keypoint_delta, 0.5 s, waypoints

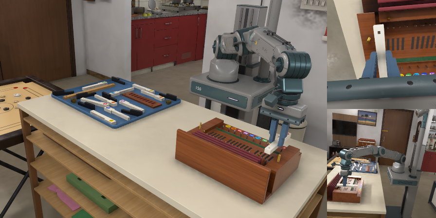R 346 417 776, -1 100 -1, -74 0 67, 16. Base. Camera 551, 2 39 92, 100 -4 0

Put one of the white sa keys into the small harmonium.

R499513502489499510512499489 B500500500
